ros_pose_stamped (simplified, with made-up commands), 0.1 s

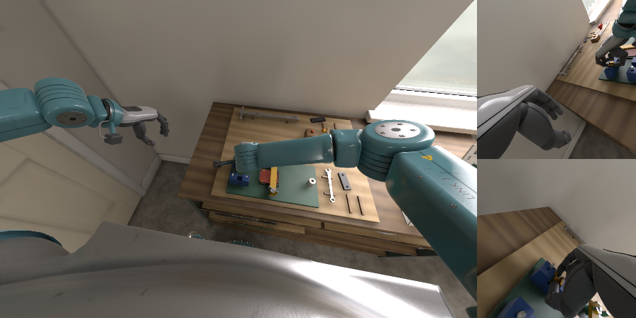R 450 47 53, -2 1 -100, 100 5 -2, 4, tips 17 33 106, 18 60 108, 6 45 63. L 411 320 199, 0 0 -100, -94 34 0, 33, tips 15 -23 124, 23 -70 126, 7 -71 126. Base. Camera 129 12 590, 53 9 -85, 17 -99 0
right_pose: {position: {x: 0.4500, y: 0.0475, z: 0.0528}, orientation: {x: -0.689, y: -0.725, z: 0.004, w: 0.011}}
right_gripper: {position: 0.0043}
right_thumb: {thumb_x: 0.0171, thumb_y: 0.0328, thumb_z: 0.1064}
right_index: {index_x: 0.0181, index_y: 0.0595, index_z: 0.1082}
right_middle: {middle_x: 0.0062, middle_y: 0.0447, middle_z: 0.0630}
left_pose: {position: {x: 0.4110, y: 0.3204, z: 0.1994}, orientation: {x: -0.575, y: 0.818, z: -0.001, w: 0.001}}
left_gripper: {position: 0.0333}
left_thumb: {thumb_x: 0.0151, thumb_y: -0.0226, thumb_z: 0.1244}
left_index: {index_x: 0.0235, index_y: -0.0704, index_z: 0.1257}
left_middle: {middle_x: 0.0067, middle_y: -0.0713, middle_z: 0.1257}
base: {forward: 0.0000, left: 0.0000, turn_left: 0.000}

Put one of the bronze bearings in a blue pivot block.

right_pose: {position: {x: 0.4517, y: 0.0467, z: 0.0507}, orientation: {x: -0.689, y: -0.725, z: 0.005, w: 0.011}}
right_gripper: {position: 0.0000}
right_thumb: {thumb_x: 0.0165, thumb_y: 0.0366, thumb_z: 0.1043}
right_index: {index_x: 0.0193, index_y: 0.0527, index_z: 0.1046}
left_pose: {position: {x: 0.4111, y: 0.3206, z: 0.1992}, orientation: {x: -0.575, y: 0.818, z: -0.001, w: 0.001}}
left_gripper: {position: 0.0331}
left_thumb: {thumb_x: 0.0150, thumb_y: -0.0223, thumb_z: 0.1244}
left_index: {index_x: 0.0234, index_y: -0.0704, index_z: 0.1257}
left_middle: {middle_x: 0.0066, middle_y: -0.0715, middle_z: 0.1257}
